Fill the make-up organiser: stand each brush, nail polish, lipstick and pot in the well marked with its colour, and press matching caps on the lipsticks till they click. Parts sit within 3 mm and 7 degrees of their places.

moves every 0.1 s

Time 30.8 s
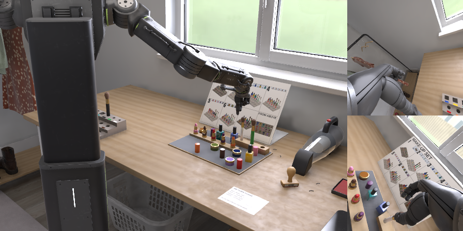C521 R578643638499600501526500597037t513515604i520564605m505564605r492534556l482533550e515573571 L382539710500600500512500401081t513510603i518411604m503410605r489410602l476412586e318488639

R512503491
hold
hold
hold
hold
R497509499t500503500i500498500m500497500
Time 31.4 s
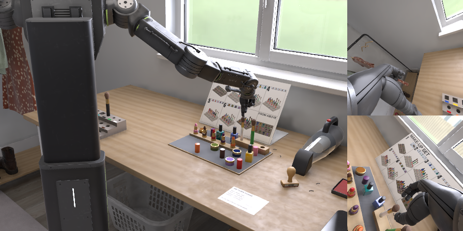C521 R581644636500600500527500596037t513515604i520564605m505564605r492534556l482533550e516574574 L381539710500600500512500401081t513510603i518411604m503410605r489410602l476412586e318488639

R497519499t500504500i500496500m500496500
R496528498t500501500i499500500m500499500
R496533498t500505499i499498500m500497499r500500499
R495531499499501500500t500502500i500498500m500498500r500501500
R495526499t500503500i500499500m500498500r500500499
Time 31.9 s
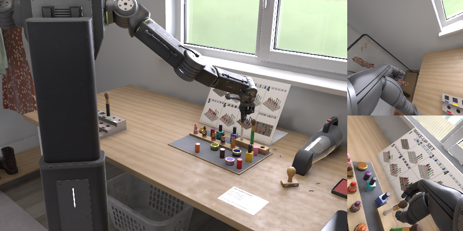C521 R581654636500600500527500596028t513519604i519561605m505560605r492534555l482533550e515579580 L381539710500600500512500401081t513510603i518411604m503410605r489410602l476412586e318488639

R495517499t500506499i500497500m500496499r500500498l500500499
R495509499500500500500t500499500i500499500m500501500r500500501l500499500
Rm500501500r500500501
Rl500500501
hold
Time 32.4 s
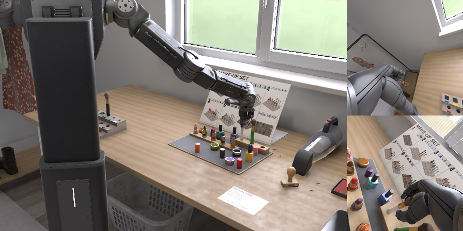C521 R581658636500600500527500596028t513519604i520560605m505560605r492534555l482533550e515580584 L381539710500600500512500401081t513510603i518411604m503410605r489410602l476412586e318488639

hold
hold
hold
R496497499
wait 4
R496499499t500505500i500496500m500496500
R496500498
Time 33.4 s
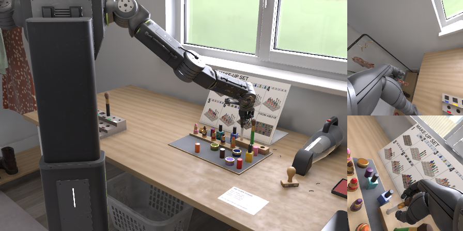C521 R581658636500600500527500596026t513520604i520559605m505559605r492534555l482533550e515580584 L381539710500600500512500401081t513510603i518411604m503410605r489410602l476412586e318488639

Ri500496500m500496500
Rt500504500i500496500m500495500
Ri500496500
Rt500503500i500496500m500495500
Rt500504500i500496500m500495500
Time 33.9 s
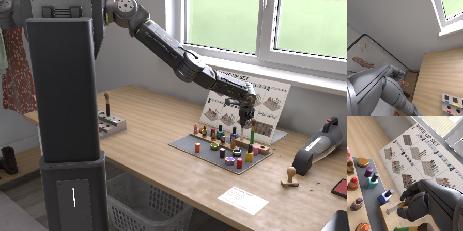C521 R582658636500600500527500596013t513526604i520552605m505552605r492534555l482533550e515580585 L381539710500600500512500401081t513510603i518411604m503410605r489410602l476412586e318488639

Ri500496500m500495500
Rt500504500i500496500m500495500
Rt500504500i500495500m500495500
Rt500499500i500495500m500500499
Rt500503499i500499500m500498499
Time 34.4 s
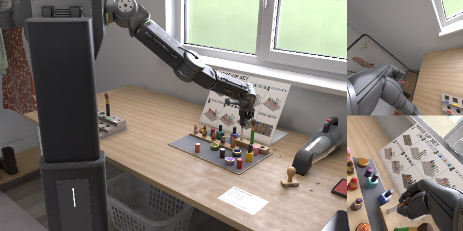C521 R582658636500600500527500596006t513528605i520547606m506547606r492534555l482533550e515580585 L381539710500600500512500401081t513510603i518411604m503410605r489410602l476412586e318488639

Rt500509497i499499498m500497498r500500499l501500499
Rt501510497i499499499r500500497l501500498
Ri499498499m499496499
Ri499496499l500500498
R496497499m499495498r500500498l500500498
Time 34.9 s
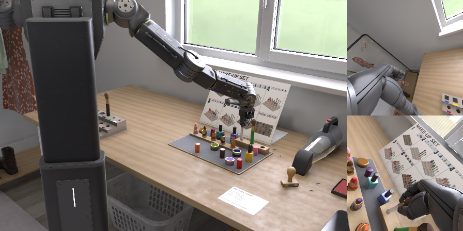C521 R582658636500600500527500596005t513530604i520548605m505546606r492534553l482533548e515580585 L381539710500600500512500401081t513510603i518411604m503410605r489410602l476412586e318488639

R496489499m500496498r500500498
R496479499
R495469499t500508498r500500498l500500498
R492464500
R482466503500498500500t500509497i499495498m500496498r500500498
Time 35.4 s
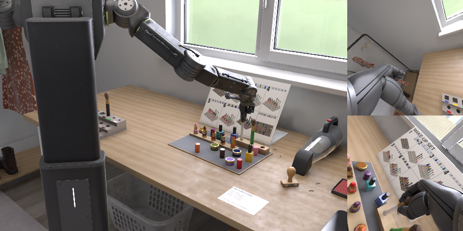C521 R582652636500600500527501596005t513529604i519548605m505546605r492534550l482533546e515577578 L382539710500600500512500401081t513510603i518411604m503410605r489410602l476412586e318488639

R468471507500496501500t500510497r500501498l500501498e503485480
R452476512500494501500m500495498e500485477
R439478516501491501500e498487478
R430480519501488501500r500501499l500501499e492497482
R426482520501486501500e489505488
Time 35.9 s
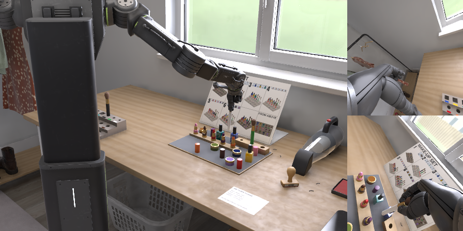C521 R565641641500600499519501598004t513530604i519548605m505546606r492535548l482534543e513571564 L381539710500600500512500401081t513510603i518411604m503410605r489410602l476412586e318488639

R425484521500485501500e486515495
R425486522500484501500e488515500
R425489523500483501500
R424491523501483501500
R424493523501482501500
